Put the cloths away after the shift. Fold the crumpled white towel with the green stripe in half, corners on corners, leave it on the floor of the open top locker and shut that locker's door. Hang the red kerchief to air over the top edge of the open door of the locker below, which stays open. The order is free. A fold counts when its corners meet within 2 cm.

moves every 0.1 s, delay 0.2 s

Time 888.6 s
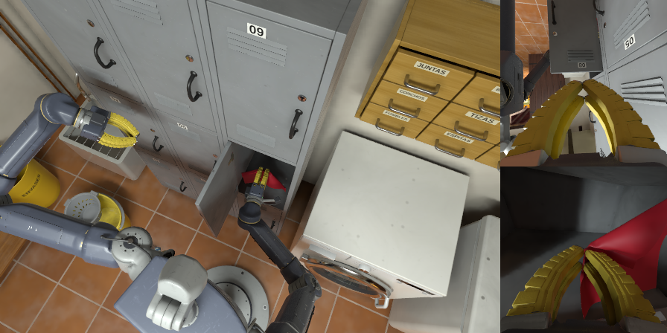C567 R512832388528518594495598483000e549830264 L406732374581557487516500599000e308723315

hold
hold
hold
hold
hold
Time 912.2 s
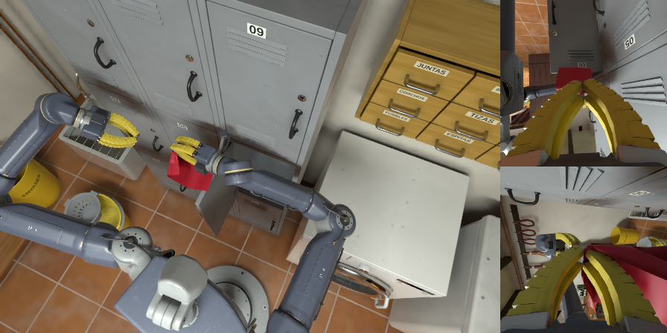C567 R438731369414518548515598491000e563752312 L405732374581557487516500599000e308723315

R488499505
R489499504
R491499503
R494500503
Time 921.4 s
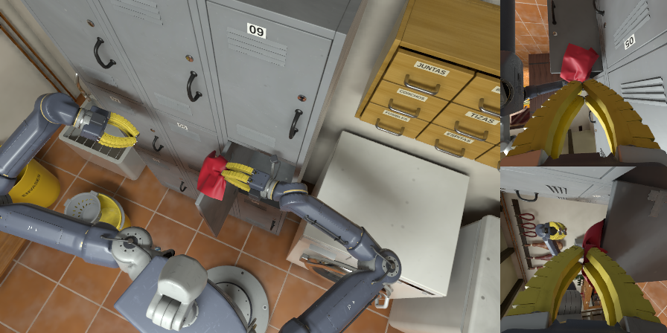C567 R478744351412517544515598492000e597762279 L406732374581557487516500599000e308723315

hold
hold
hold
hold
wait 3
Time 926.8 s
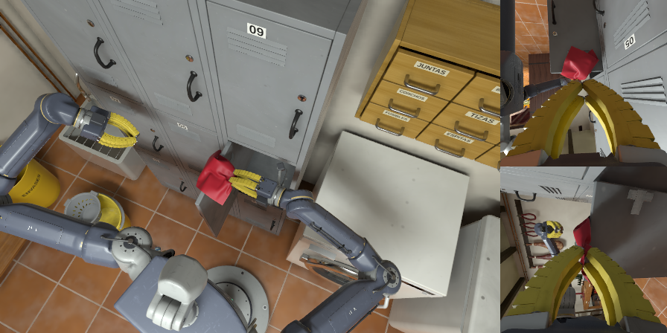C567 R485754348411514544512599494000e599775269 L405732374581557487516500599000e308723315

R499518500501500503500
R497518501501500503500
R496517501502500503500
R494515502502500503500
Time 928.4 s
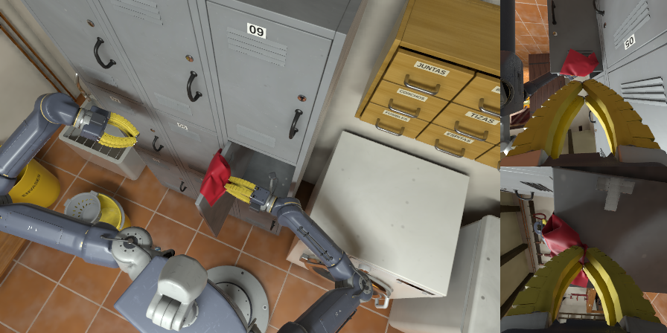C567 R478772351410500544500600500000e587801265 L406732374581557487516500599000e308723315

hold
hold
hold
hold
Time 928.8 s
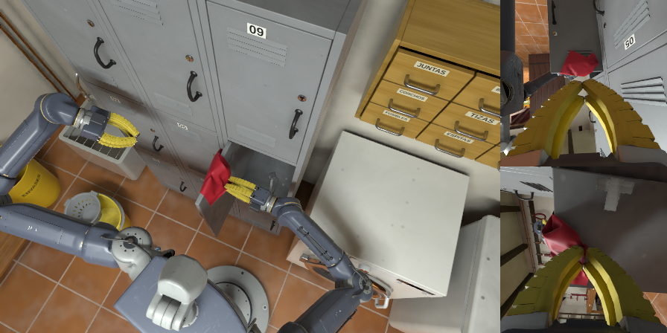C567 R478772351410500544500600500000e587801265 L405732374581557487516500599000e308723315

hold
hold
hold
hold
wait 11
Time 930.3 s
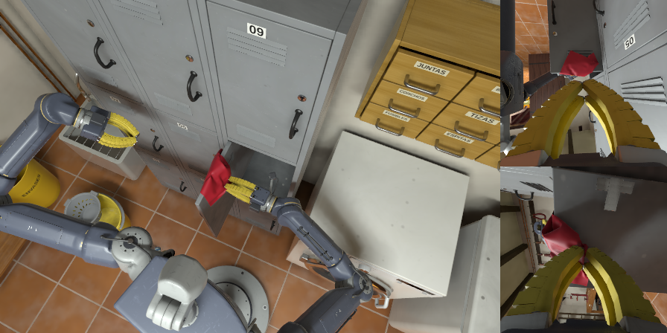C567 R478772351410500544500600500000e587801265 L405732374581557487516500599000e308723315

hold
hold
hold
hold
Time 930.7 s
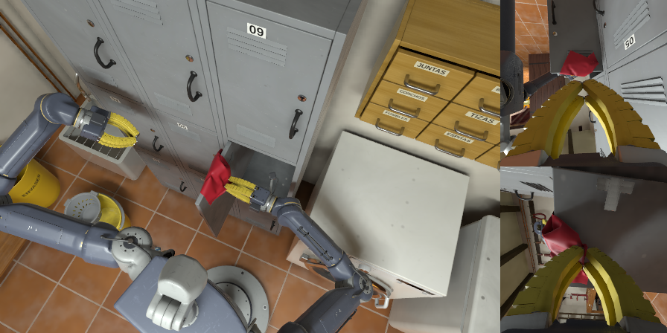C567 R478772351410500544500600500000e587801265 L405732374581557487516500599000e308723315

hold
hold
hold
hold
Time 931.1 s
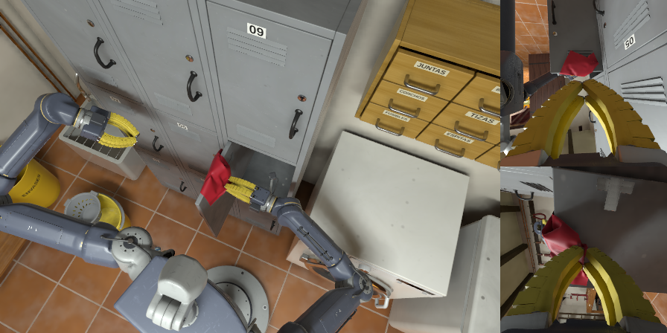C567 R478772351410500544500600500000e587801265 L406732374581557487516500599000e308723315

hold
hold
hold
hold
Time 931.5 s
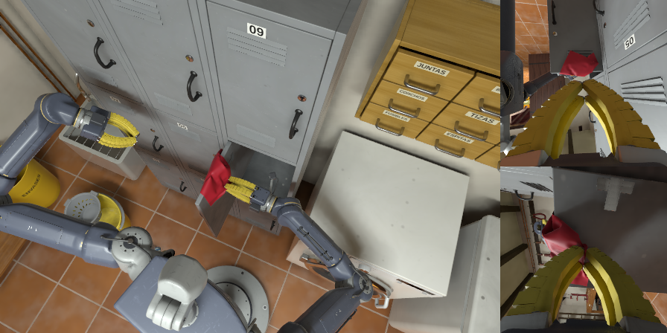C567 R478772351410500544500600500000e587801265 L406732374581557487516500599000e308723315

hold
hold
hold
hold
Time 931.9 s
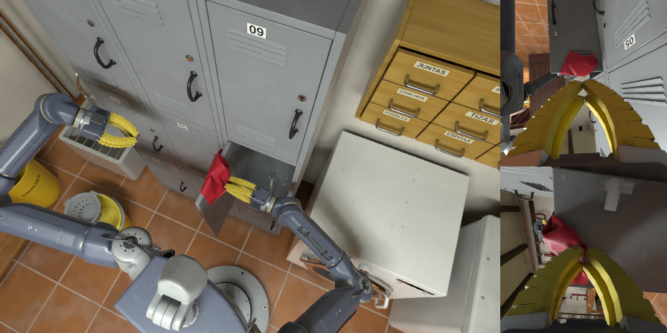C567 R478772351410500544500600500000e587801265 L405732374581557487516500599000e308723315

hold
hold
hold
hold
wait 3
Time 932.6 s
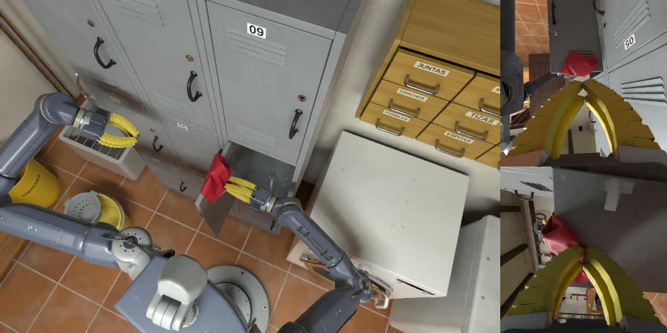C567 R478772351410500544500600500000e587801265 L405732374581557487516500599000e308723315

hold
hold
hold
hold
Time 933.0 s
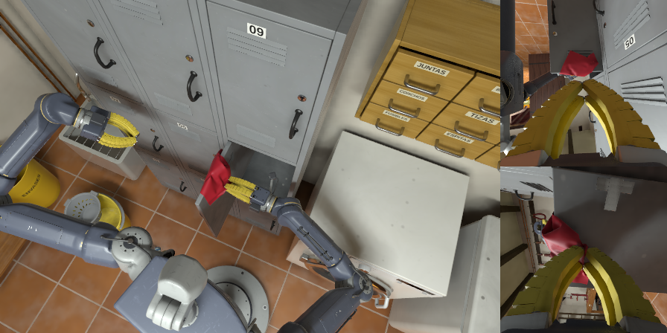C567 R478772351410500544500600500000e587801265 L405732374581557487516500599000e308723315

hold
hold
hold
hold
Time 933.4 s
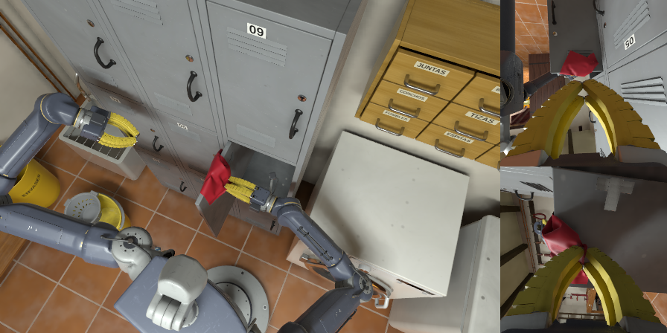C567 R478772351410500544500600500000e587801265 L405732374581557487516500599000e308723315

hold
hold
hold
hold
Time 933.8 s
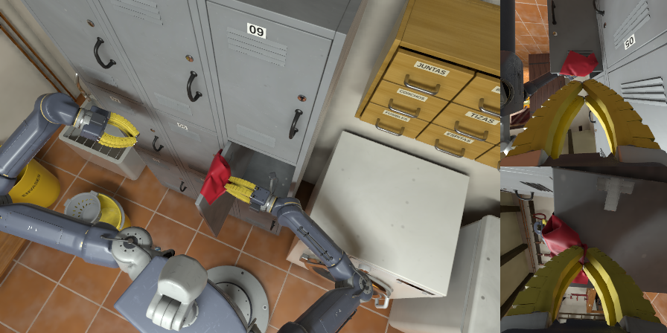C567 R478772351410500544500600500000e587801265 L405732374581557487516500599000e308723315

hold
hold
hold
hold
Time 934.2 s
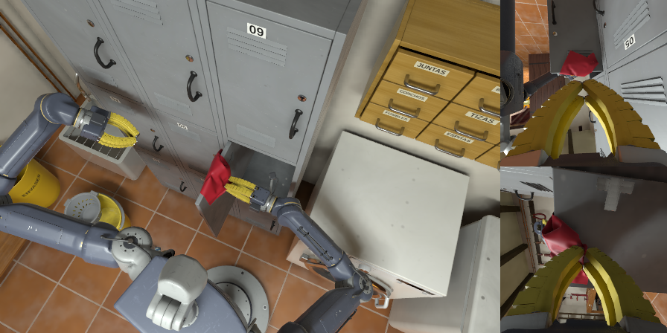C567 R478772351410500544500600500000e587801265 L405732374581557487516500599000e308723315

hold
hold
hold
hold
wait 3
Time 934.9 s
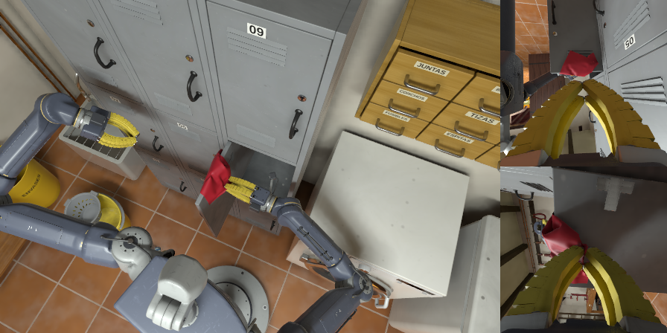C567 R478772351410500544500600500000e587801265 L405732374581557487516500599000e308723315

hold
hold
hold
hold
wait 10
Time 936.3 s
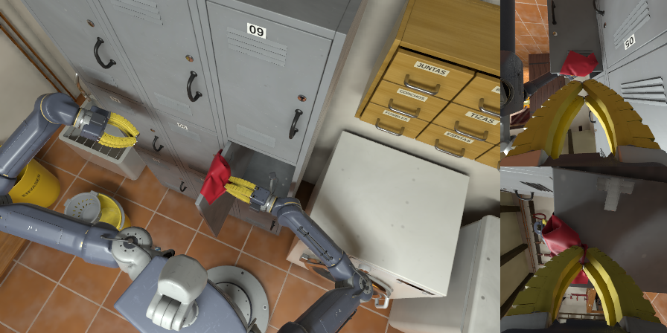C567 R478772351410500544500600500000e587801265 L405732374581557487516500599000e308723315

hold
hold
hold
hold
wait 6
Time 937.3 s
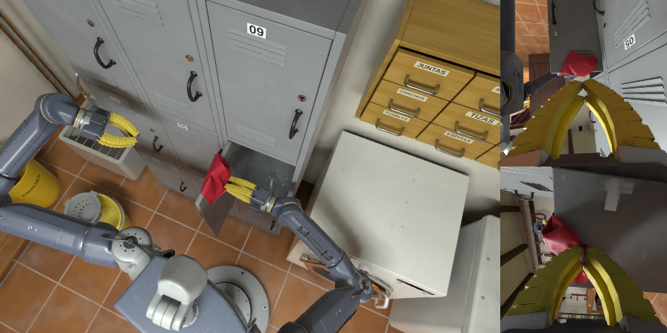C567 R478772351410500544500600500000e587801265 L405732374581557487516500599000e308723315

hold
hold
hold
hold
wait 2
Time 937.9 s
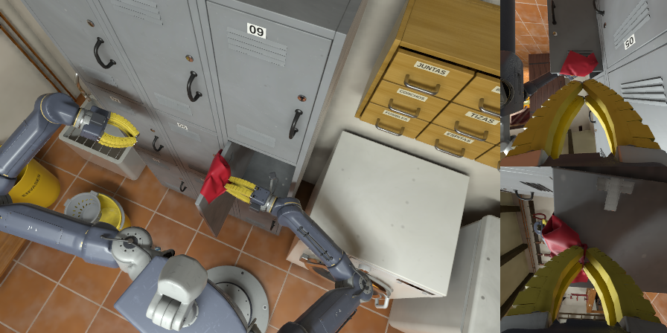C567 R478772351410500544500600500000e587801265 L405732374581557487516500599000e308723315

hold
L504501499500501501517
L510502497500502501534
L519503494500503501500
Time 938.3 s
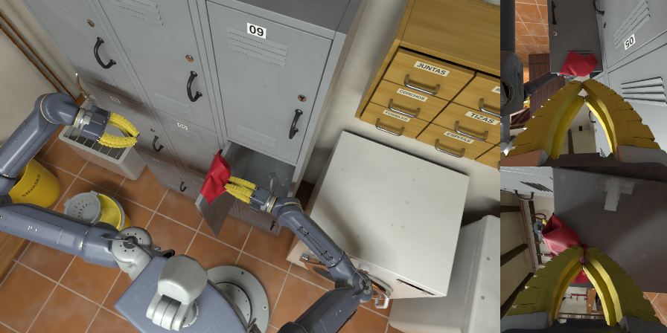C567 R478772351410500544500600500000e587801265 L406732374581557487516500599000e308723316

L526504492500504501540
L533505489500505501536
L537506488500506501539
L539507487500506501500
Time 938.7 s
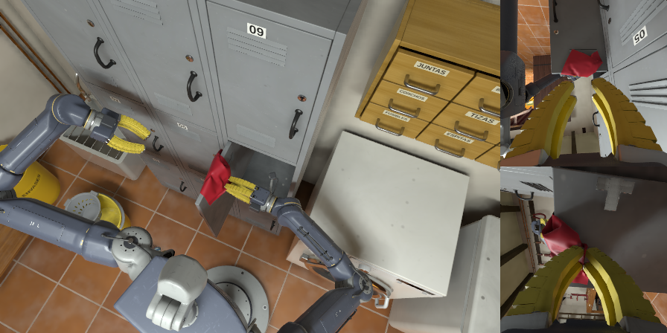C567 R478772351410500544500600500000e587801265 L416734370579559482522500598041e311724323

L539507488500506501529
L539507487500506501500
L539506488500506501500
L535505489500506501500
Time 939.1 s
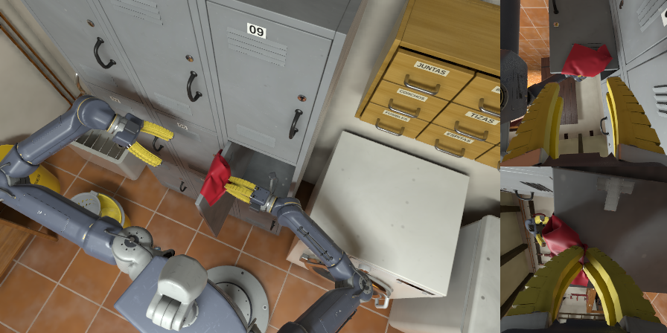C567 R478772351410500544500600500000e587801265 L433737365576561475531500595085e317727338

L529505491500505500500
R500500500 L521504493501503500500
L514502495501502500500
L507501498500501500500
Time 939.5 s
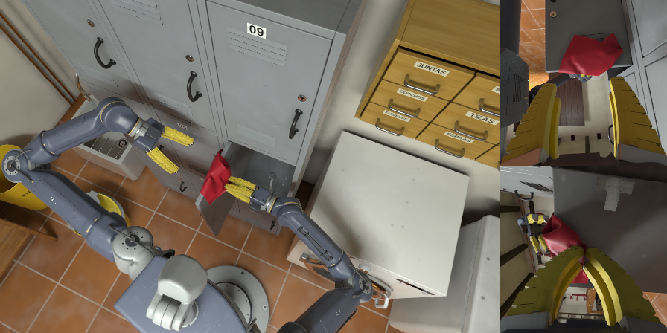C567 R478772351410500544500600500000e587801265 L445739361573562470537500593085e325732353

hold
hold
hold
hold
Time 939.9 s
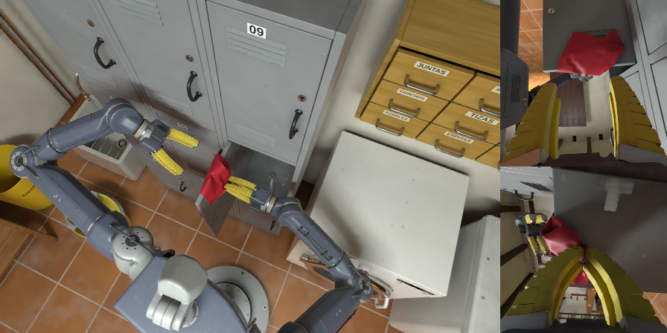C567 R478772351410500544500600500000e587801265 L447739360573562470538500592085e327733355

hold
hold
hold
hold
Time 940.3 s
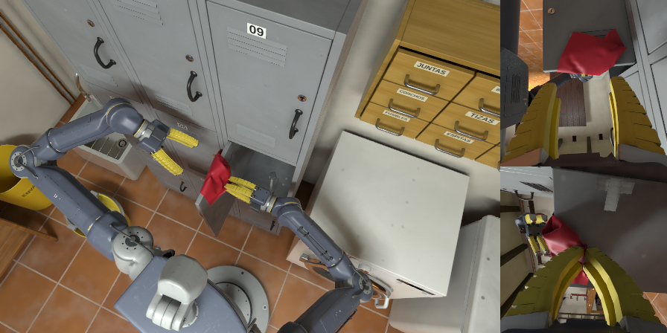C567 R478772351410500544500600500000e587801265 L447739360573562470538500592085e327733355

hold
hold
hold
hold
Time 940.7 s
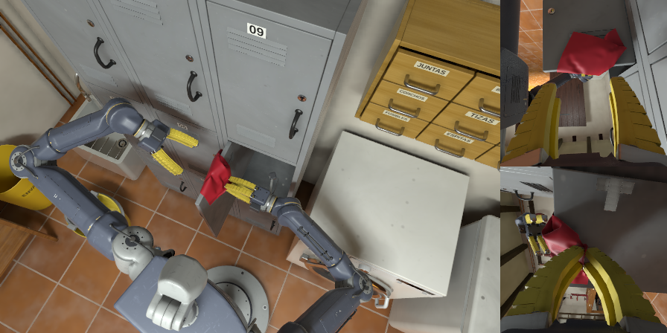C567 R478772351410500544500600500000e587801265 L447739360573562470538500592085e327733355

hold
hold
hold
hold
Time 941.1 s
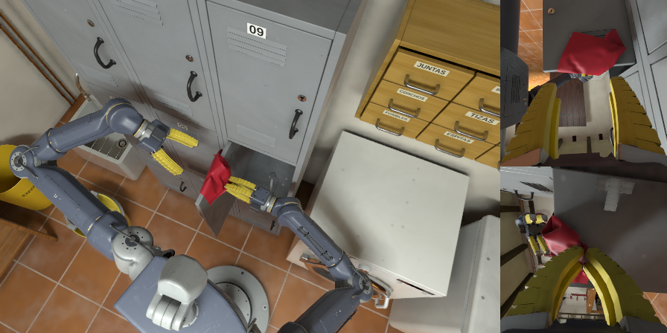C567 R478772351410500544500600500000e587801265 L447739360573562470538500592085e327733355

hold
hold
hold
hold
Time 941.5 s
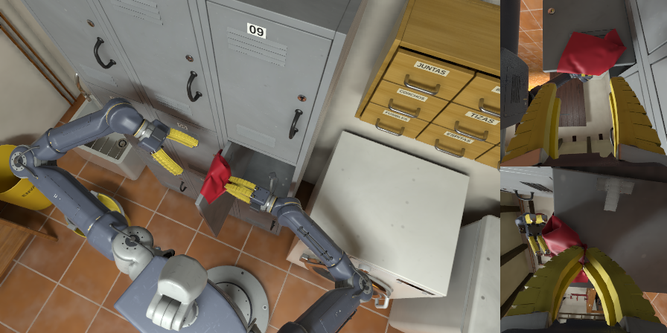C567 R478772351410500544500600500000e587801265 L447739360573562470538500592085e327733355

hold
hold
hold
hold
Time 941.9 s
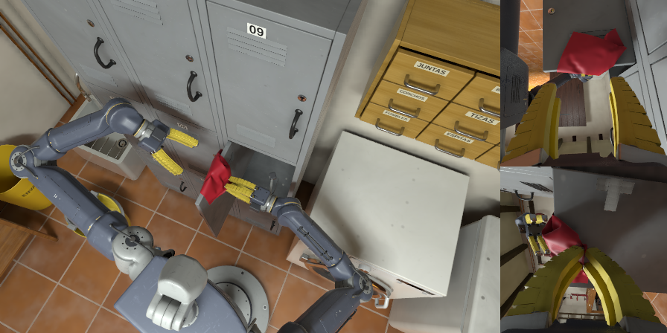C567 R478772351410500544500600500000e587801265 L447739360573562470538500592085e327733355

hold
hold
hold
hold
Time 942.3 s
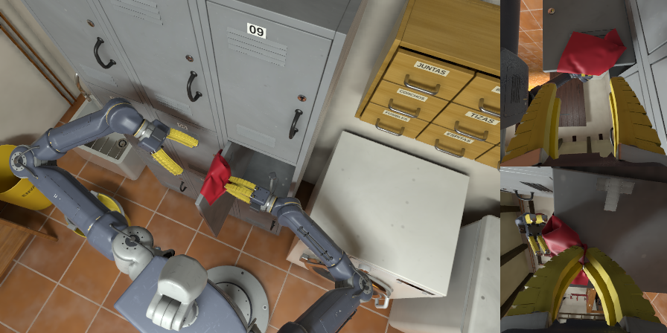C567 R478772351410500544500600500000e587801265 L447739360573562470538500592085e327733355

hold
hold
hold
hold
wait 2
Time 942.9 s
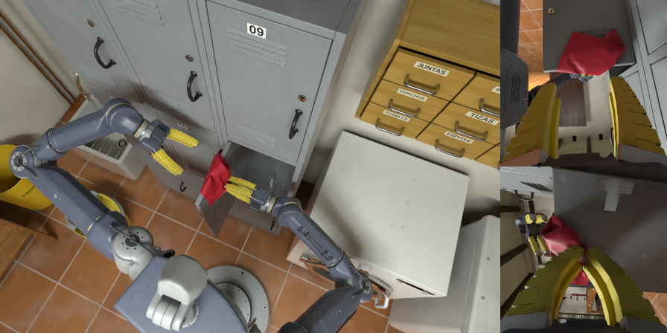C567 R478772351410500544500600500000e587801265 L447739360573562470538500592085e327733355

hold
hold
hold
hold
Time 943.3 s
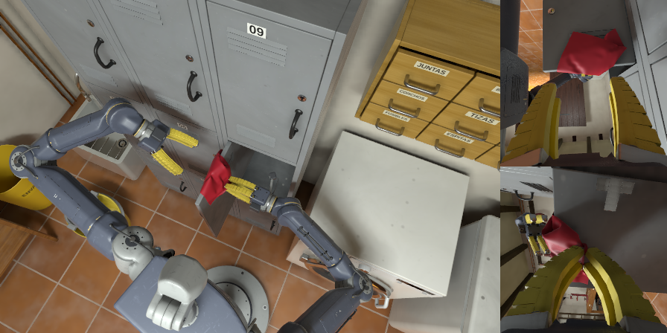C567 R478772351410500544500600500000e587801265 L447739360573562470538500592085e327733355

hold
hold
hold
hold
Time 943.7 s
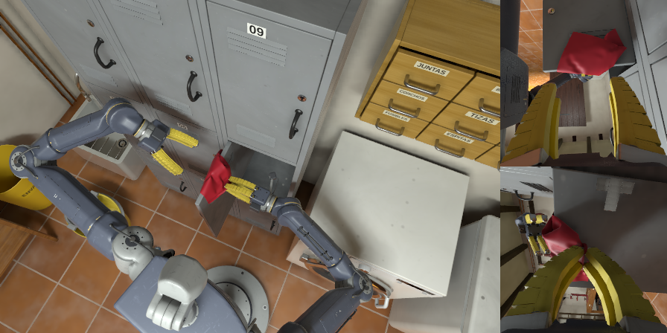C567 R478772351410500544500600500000e587801265 L447739360573562470538500592085e327733355

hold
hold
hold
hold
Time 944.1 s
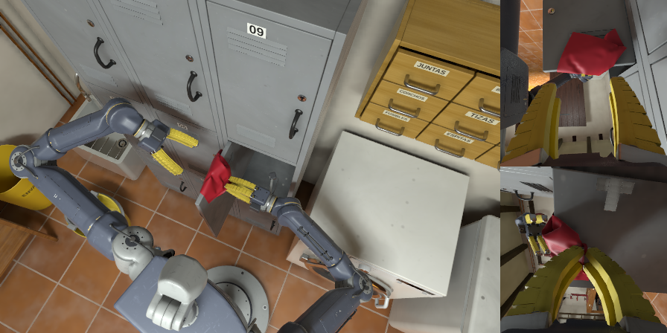C567 R478772351410500544500600500000e587801265 L447739360573562470538500592085e327733355

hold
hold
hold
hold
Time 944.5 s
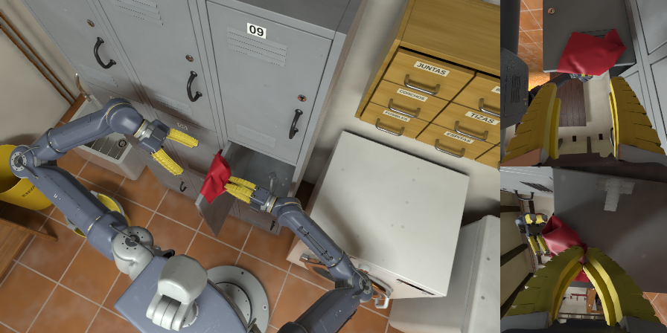C567 R478772351410500544500600500000e587801265 L447739360573562470538500592085e327733355

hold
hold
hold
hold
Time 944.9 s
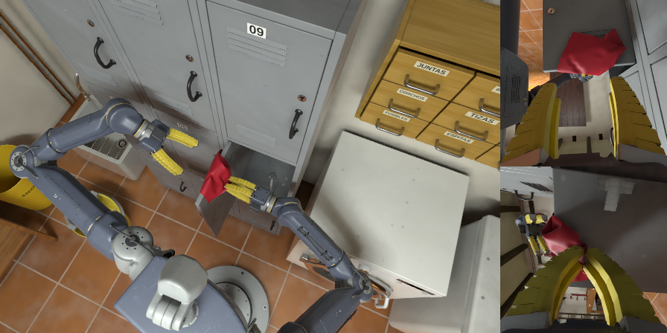C567 R478772351410500544500600500000e587801265 L447739360573562470538500592085e327733355

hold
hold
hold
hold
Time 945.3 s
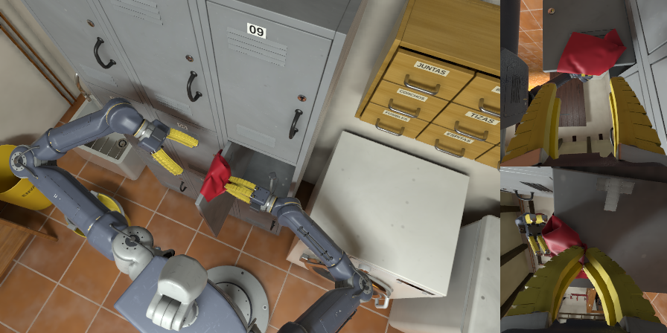C567 R478772351410500544500600500000e587801265 L447739360573562470538500592085e327733355

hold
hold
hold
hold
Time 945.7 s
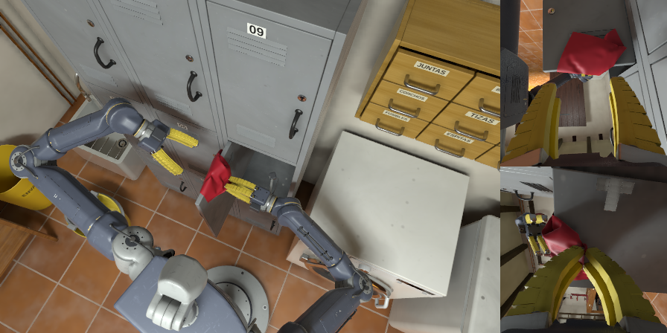C567 R478772351410500544500600500000e587801265 L447739360573562470538500592085e327733355

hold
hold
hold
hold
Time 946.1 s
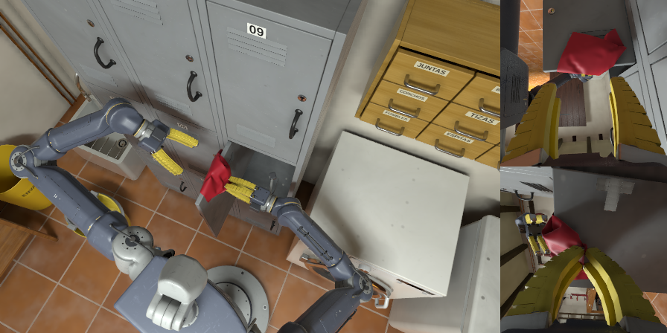C567 R478772351410500544500600500000e587801265 L447739360573562470538500592085e327733355

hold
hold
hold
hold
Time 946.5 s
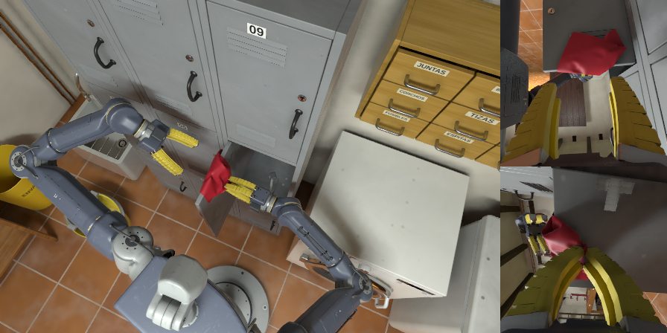C567 R478772351410500544500600500000e587801265 L447739360573562470538500592085e327733355

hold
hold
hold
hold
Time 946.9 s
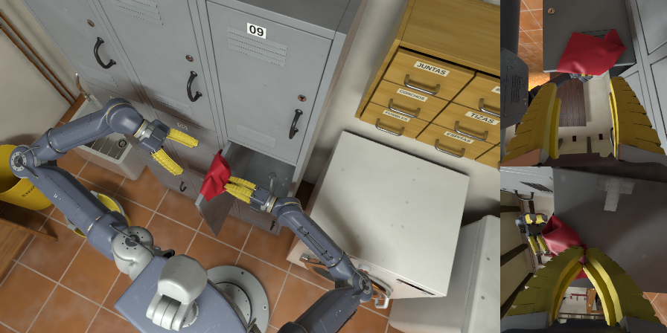C567 R478772351410500544500600500000e587801265 L447739360573562470538500592085e327733355

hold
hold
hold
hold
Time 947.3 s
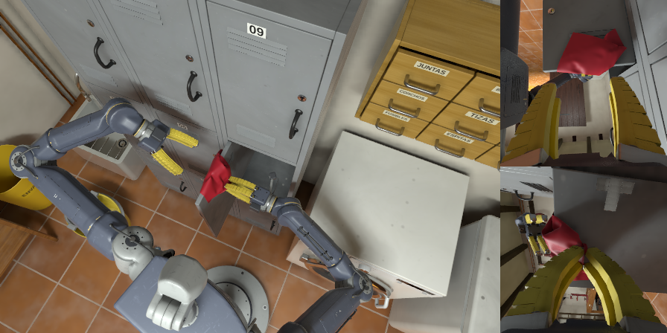C567 R478772351410500544500600500000e587801265 L447739360573562470538500592085e327733355

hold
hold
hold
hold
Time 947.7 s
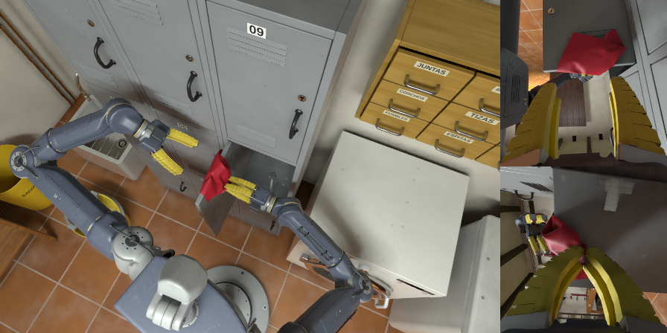C567 R478772351410500544500600500000e587801265 L447739360573562470538500592085e327733355

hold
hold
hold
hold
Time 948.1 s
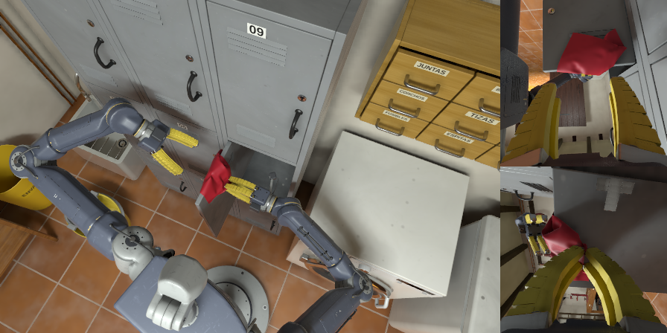C567 R478772351410500544500600500000e587801265 L447739360573562470538500592085e327733355

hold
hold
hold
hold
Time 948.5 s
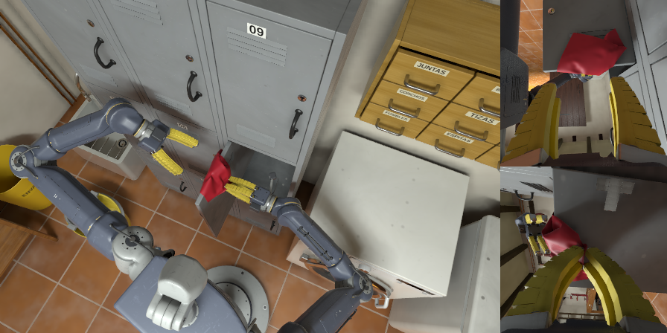C567 R478772351410500544500600500000e587801265 L447739360573562470538500592085e327733355

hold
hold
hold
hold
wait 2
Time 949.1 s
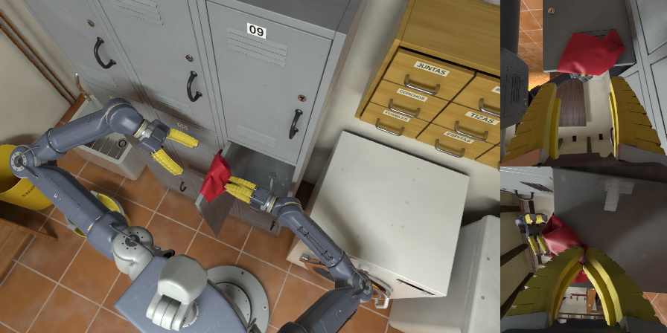C567 R478772351410500544500600500000e587801265 L447739360573562470538500592085e327733355

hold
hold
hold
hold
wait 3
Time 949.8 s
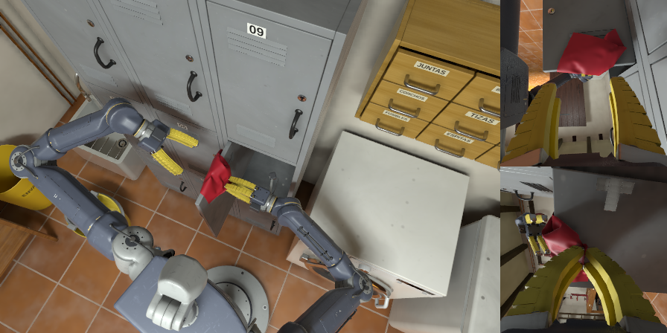C567 R478772351410500544500600500000e587801265 L447739360573562470538500592085e327733355

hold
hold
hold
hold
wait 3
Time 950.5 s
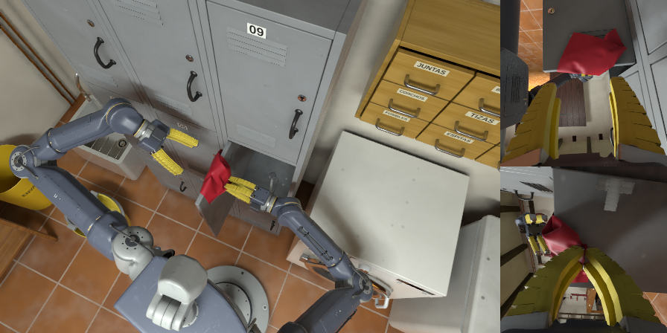C567 R478772351410500544500600500000e587801265 L447739360573562470538500592085e327733355

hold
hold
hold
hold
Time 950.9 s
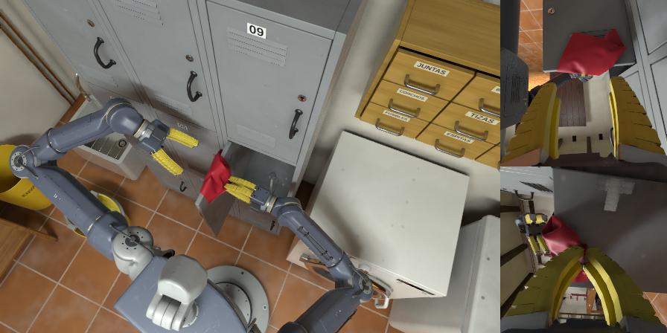C567 R478772351410500544500600500000e587801265 L447739360573562470538500592085e327733355

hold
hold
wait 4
L503500499
L507500497
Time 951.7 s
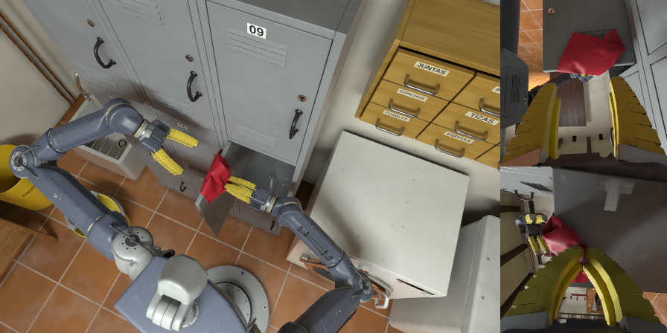C567 R478772351410500544500600500000e587801265 L447739360573562470538500592085e327733355

L514501495500501501500
L519502493
L524503492501501501500
L527503491501501501500
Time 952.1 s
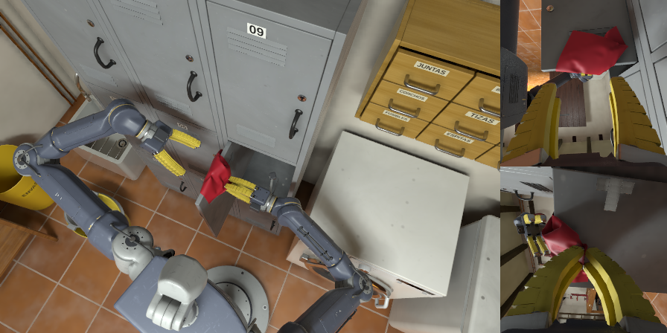C567 R478772351410500544500600500000e587801265 L451740359572562469539501592085e332736361

L528503491
L527504491500501501500e529508526
L522505492
L517507494
